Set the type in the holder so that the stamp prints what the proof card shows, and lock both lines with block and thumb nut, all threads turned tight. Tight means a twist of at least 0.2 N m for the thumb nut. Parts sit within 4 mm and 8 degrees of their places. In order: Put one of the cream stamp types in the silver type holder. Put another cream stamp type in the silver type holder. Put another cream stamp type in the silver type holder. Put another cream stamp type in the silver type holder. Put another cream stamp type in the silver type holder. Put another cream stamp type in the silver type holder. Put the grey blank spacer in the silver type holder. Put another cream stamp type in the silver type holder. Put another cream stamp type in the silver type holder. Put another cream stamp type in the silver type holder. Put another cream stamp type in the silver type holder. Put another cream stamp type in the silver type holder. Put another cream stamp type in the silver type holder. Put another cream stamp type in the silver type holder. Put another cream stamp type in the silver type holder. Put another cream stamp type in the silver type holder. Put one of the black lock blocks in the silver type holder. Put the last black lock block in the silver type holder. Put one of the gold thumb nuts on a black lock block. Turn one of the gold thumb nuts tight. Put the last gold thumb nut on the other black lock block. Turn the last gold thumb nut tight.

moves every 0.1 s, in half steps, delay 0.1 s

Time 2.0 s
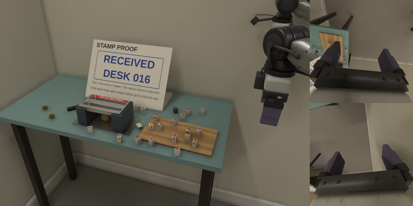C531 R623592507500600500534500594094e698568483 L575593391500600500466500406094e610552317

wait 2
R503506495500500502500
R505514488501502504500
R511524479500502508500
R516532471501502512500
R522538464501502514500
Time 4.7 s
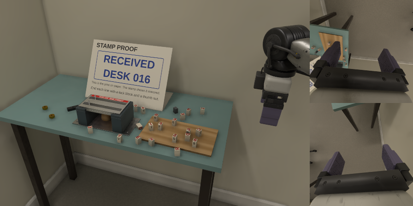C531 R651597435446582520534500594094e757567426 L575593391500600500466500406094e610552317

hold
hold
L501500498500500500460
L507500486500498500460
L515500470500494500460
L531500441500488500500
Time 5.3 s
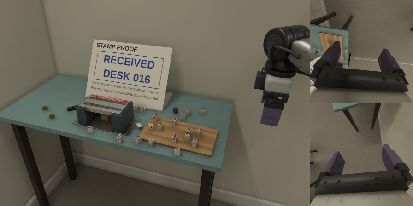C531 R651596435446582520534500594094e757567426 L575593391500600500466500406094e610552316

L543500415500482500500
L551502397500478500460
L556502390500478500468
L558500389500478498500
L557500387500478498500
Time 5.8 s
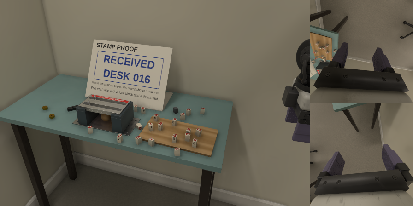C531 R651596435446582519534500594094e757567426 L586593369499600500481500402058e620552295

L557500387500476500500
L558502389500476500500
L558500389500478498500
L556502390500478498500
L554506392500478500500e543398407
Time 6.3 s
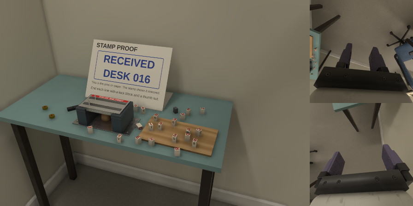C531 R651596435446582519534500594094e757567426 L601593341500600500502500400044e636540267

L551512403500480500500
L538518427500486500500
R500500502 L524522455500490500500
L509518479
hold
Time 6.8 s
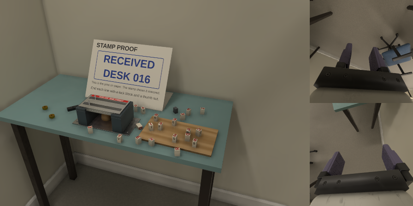C531 R651596435446582519534500594094e757567426 L612596319500600500517500401044e644520250

hold
hold
hold
B503500495
B510500487
R498500500 B518501476
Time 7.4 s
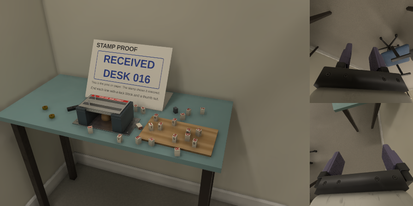C531 R651596435446582520534500594094e757567426 L612597319500600500517500401044e643519250

B526501466
B533501456
B539503448
B546506440
B552508433
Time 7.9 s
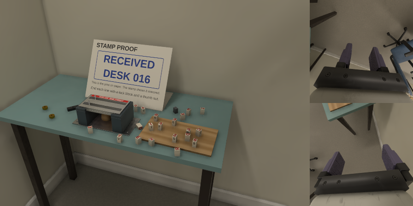C531 R646596444449582525544500590094e749567423 L595597333500600500506500400044e614519263

B557511427
B561516422
B563520418
B565524415
B564528414
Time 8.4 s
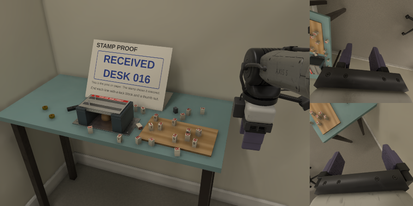C531 R634596463457582537565500576094e727567416 L557597368500600500481500402044e555519297

B563533414
R499500499 B559536415
B555538418
B550539421
B543538426
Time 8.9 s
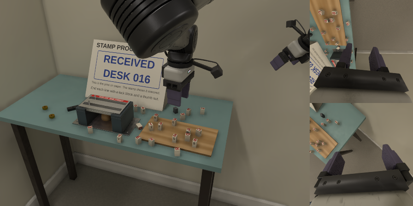C531 R620596482471582550587500550094e696567407 L516597418500600500450500414044e496519346

B537537432
B531534439
B526531447
B520526455
B515521465
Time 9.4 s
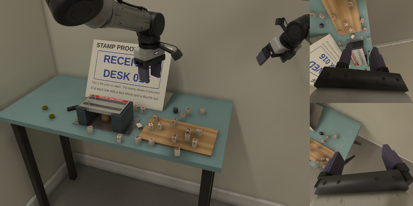C531 R613596491484582555596500528094e669567400 L496597453500600500431500428044e460519387

L503500497 B510515475
B506509485
hold
hold
hold
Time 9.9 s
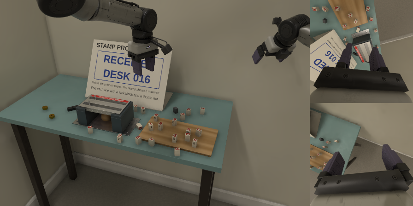C531 R611596492488582556598500520094e659567397 L491597464500600500425500434044e450519401

hold
hold
R500502500 L500502500
R500512500e500512500 L500512500e500512500
R500526500e500528500 L500528500e500528500
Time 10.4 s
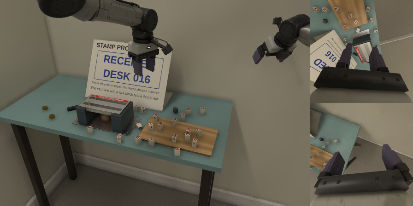C531 R611596492488582556598500520094e659567397 L492597464500600500425500433044e450519401

R500542500e500542500 L500542500e500542500
R500554500e502544501 L500552500e503552499
R502554501e502544501 L500552500e503552499
R502550501e502544501 L502552501e502550501
R500544500e500544500 L500546500e499546502
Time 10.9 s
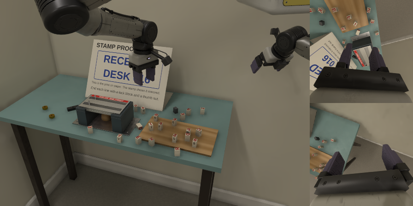C531 R611606492488582556598500520094e659577397 L492607464500600500425500433044e450530401

R498542499e500544500 L499542502e500544500
R498540499e498544499 L500540500e500542500
R500534500e497544501 L500534500e497536501
R500520500e497534501 L500520500e496522501
R500506500
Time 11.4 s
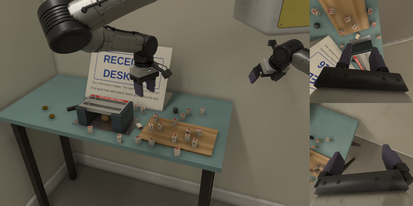C531 R611618492488582556598500520094e659588397 L492619464500600500425500433044e450541401

hold
L500500500
hold
hold
E488505
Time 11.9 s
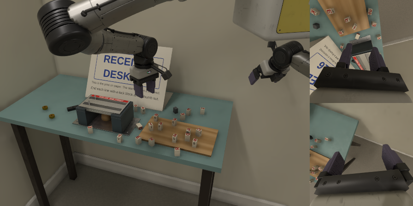C531 R611619492488582556598500520094e659590397 L492619464500600500425500433044e450542401

E462515
E431526
E409534
E408535
E429527
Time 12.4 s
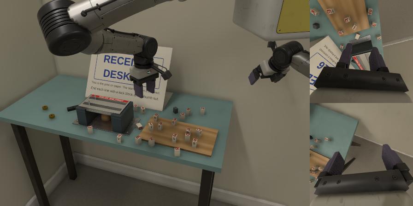C531 R611619492488582556598500520094e659590397 L492619464500600500425500433044e450542401

hold
hold
hold
hold
hold
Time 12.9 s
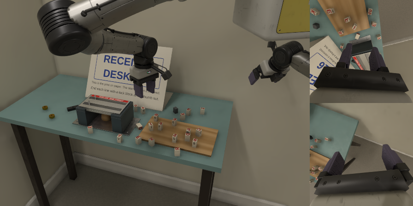C531 R611619492488582556598500520094e659590397 L492619464500600500425500433044e450542401

hold
L498500500500502500496
L490500503500516500500
L477502508500534500500
L456508517500564500500
L438520521500590500500
L429544525500602500500
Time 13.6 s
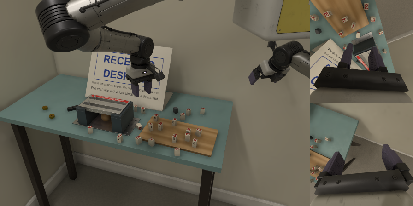C531 R611619492488582556598500520094e659590397 L489620465500600500415500447040e449539402

L431564523500602500500
L448562518500580502500
L468544513500554502500
L485522506500526502500
L494508501500510500500
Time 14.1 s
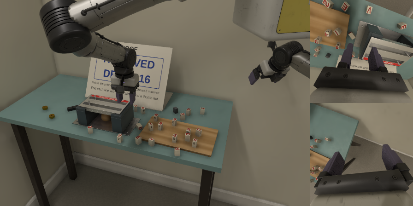C531 R611619492488582556598500520094e659590397 L473633471500600500403500526040e449542406

hold
hold
hold
hold
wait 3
L514500488500496500489
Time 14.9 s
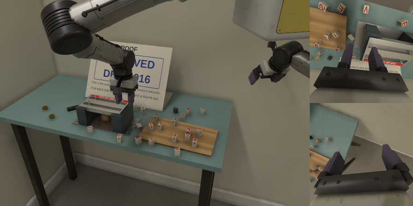C531 R611619492488582556598500520094e659590397 L472634471500600500405500530040e450543406

L534500473500492500500
L563500450500488500500
L587502430500484500500
L603506418500480500500
L608514413500478500500
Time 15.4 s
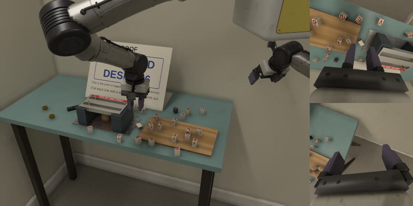C531 R611619492488582556598500520094e659590397 L486634460500600500402500521029e450542403

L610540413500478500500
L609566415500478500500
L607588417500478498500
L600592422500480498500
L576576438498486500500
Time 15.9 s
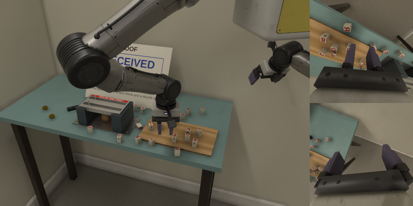C531 R611619492488582556598500520094e659590397 L514649438500600500400500501029e461557391

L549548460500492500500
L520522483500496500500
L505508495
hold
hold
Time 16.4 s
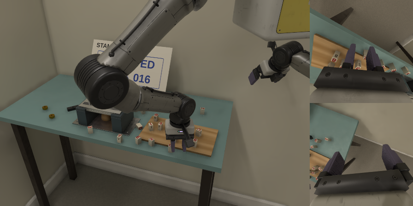C531 R611619492488582556598500520094e659590397 L523658431500600500400500495029e471567385

L487500510
L475500520
L468500527
L474498526
L484500515
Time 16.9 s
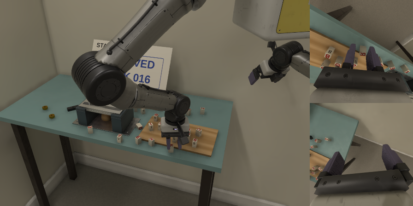C531 R611619492488582556598500520094e659590397 L518658435500600500400500495029e470566387

hold
L500500500
hold
L500500502
L500506500500502500500
L500514500500504500500
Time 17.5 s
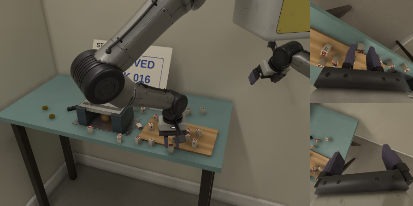C531 R611619492488582556598500520094e659590397 L517658436500600500400500495029e469566388

L500528500
L498536500
L500530498
L500514500500500500485
L500504500
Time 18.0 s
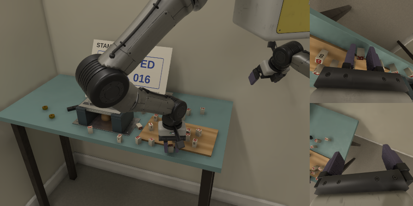C531 R611619492488582556598500520094e659590397 L517664436500600500400500497029e471569388

hold
hold
hold
hold
L500498500
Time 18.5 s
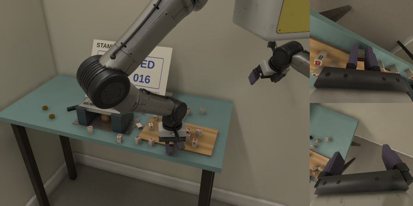C531 R611619492488582556598500520094e659590397 L517665436500600500400500497019e472570388

L500486500500500500495
L498468500500502500500
L491438507500508500500
L479414519500520500500
L454400545500546500500
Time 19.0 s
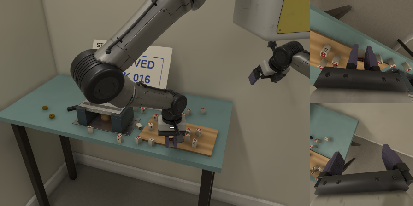C531 R611619492488582556598500520094e659590397 L516656437500600500400500501018e468566388

L432402571500572500500
L414422590500590500500
L407448597500598500500
L407476597500600500500
L407492597500598500500
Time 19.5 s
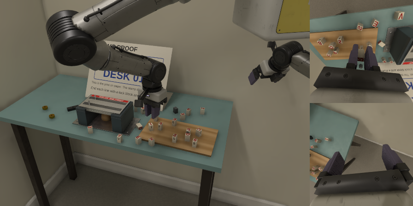C531 R611619492488582556598500520094e659590397 L496636456500600500424500565018e452548402

L407498595500596500500
L407498593500598500500
L409500593500596502500
L412502590500594502500
L432510573500576500500
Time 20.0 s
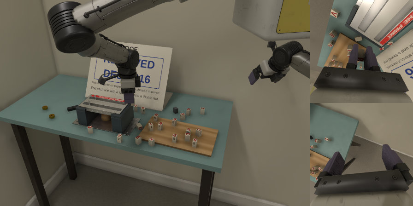C531 R611619492488582556598500520094e659590397 L473636480500600500499500600018e450545415

L453518548500554500500
L477518522502528500500
L491508507502510502500
hold
hold
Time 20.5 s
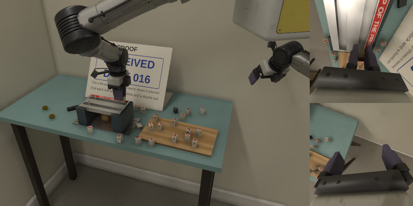C531 R611619492488582556598500520094e659590397 L464639489500600500532500595018e451548422

L502506500
L502510500
L504512499
L504510499
L502508500
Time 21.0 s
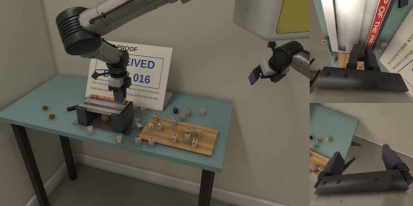C531 R611619492488582556598500520094e659590397 L465641489500600500532500595018e452549422

L500506500
L500502500498502500500
hold
L500500500500500500500
hold
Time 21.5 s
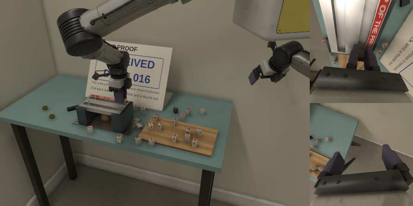C531 R611619492488582556598500520094e659590397 L465641489500600500532501595018e452550422

hold
L502502500
L506506499
L506508499
L504508497500500500511
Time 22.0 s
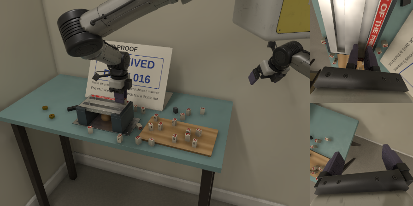C531 R611619492488582556598500520094e659590397 L465642489500600500532500595018e452551422

hold
L502502500
hold
hold
hold
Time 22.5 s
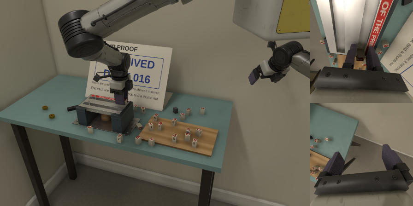C531 R611619492488582556598500520094e659590397 L466643489500600500532500595029e453551422

L498498500
L500486500
L500472500
L500468500
L500474498500496500500
L505484491501480504500
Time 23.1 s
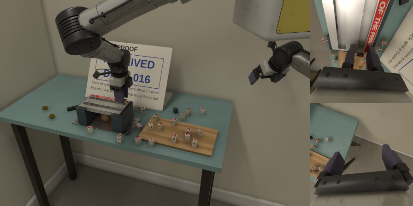C531 R611619492488582556598500520094e659590397 L466639489499600500532500595029e451549421

L509494480501460508500
L515500465500434514500
L519502453499412520500
L522500446496396525500
L524500442492390526500
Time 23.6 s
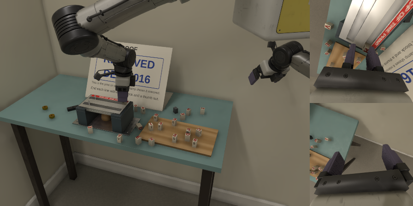C531 R611619492488582556598500520094e659590397 L468637482490599498489501599029e451548417

L527500439487388522500
L529498439483388519500
L531500437478388515500
L533502436475388512500
L535518438475388506500
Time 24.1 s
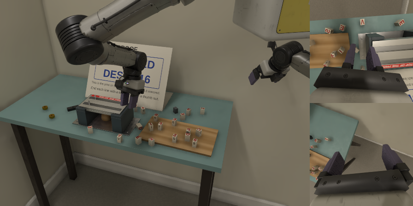C531 R611619492488582556598500520094e659590397 L475636467486595471411501545029e454553414

L536538440474388502500
L536564444473392496500
L537580450476398491500
L529572463483422492500
L519550475491448495500
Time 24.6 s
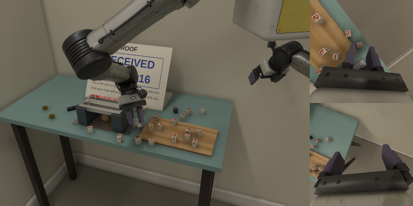C531 R611619492488582556598500520094e659590397 L485648452526585454412500452029e460562408

L509524491497474496500
L502508498500490498500
hold
hold
L500490498510502511495
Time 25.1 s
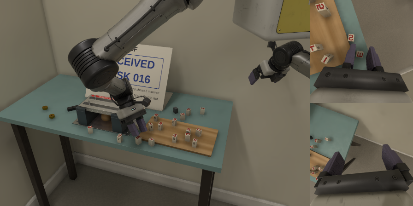C531 R611619492488582556598500520094e659590397 L487655449539582458427500432029e463565406

L500486498524500523500
L498496498540500538500
L498512498554500551500e483460454
L504526499553500547500e496478460
L504534501542500534500e513506468
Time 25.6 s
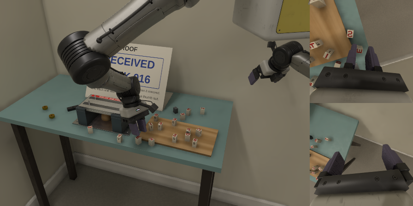C531 R611619492488582556598500520094e659590397 L487655449516597481427498432024e459558398

L502542502523500519500
L500544500
L498532500
L498516500500500500490
hold
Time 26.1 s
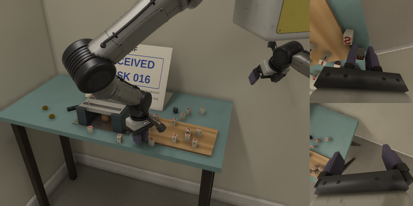C531 R611619492488582556598500520094e659590397 L487664449500600500427500432024e463562394

hold
L500500500
hold
hold
L500498500500500500495
L500488500
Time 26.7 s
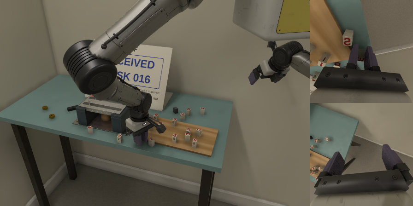C531 R611619492488582556598500520094e659590397 L487665449500600500427500432019e464563394

L498472500
L497444505500508500500
L494420511500518500500
L483402525500544500500
L476398540500570500500
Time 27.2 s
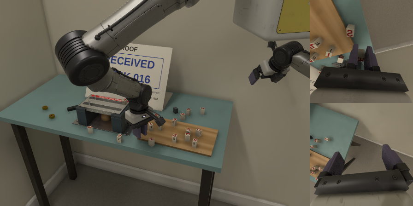C531 R611619492488582556598500520094e659590397 L487656449500600500425500434018e458555394

L468396553500592500500
L462400560500606500500
L461418561498612500500
L461442561498612500500
L463470562500612498500
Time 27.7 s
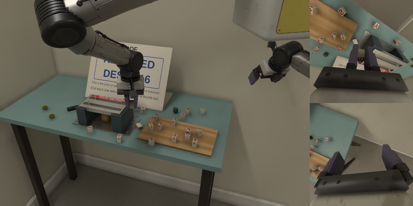C531 R611619492488582556598500520094e659590397 L478629463499600500401499511018e448536403

L461488562500612498500
L461498562500612500500
L463500562500614502500
L463500562502614502500
L462500560500612500500
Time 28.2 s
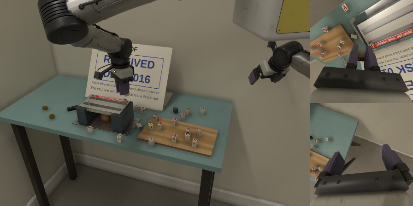C531 R611619492488582556598500520094e659590397 L468625478500600499454500589018e447538411

L465500552500596500500
L472502543500578500500
L483508525500550500500
L492518511500524500500
L498542502
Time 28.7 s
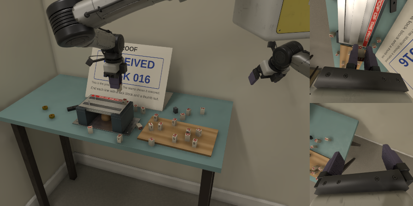C531 R611619492488582556598500520094e659590397 L461626490500600499529500596018e449543418

L500562500
L502560500
L500544500
L500522500
hold
